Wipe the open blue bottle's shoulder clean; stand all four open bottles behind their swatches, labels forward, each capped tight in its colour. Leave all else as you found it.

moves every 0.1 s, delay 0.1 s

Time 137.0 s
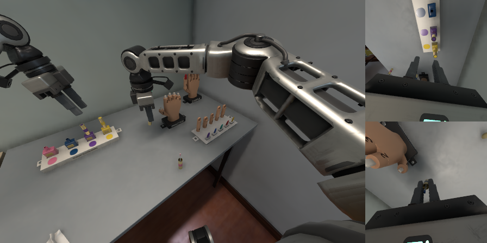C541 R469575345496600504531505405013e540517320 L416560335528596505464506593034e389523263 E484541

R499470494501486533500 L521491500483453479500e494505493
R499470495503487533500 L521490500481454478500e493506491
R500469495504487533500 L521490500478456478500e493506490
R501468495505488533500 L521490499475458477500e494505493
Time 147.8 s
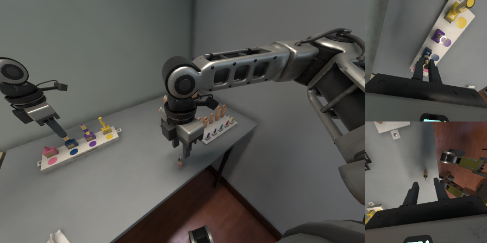C540 R499575306500600500563500423038e570516319 L393579326500600501583500444013e382526254 E484541

hold
hold
L500502499
L500498499
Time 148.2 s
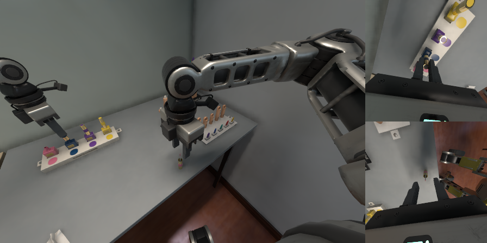C540 R499575306500600500563500423038e570516319 L393579326500600501583501444013e382527254 E484541

L500497499
L500496499
L501500500e500497499
L500504500e500497499
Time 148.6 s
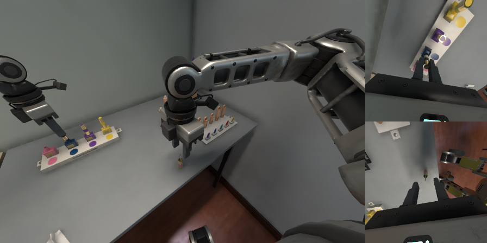C541 R500575306500600500563500423038e571516319 L393578325500600500583500444013e382526254 E484541

L500506500
L500506500
hold
hold
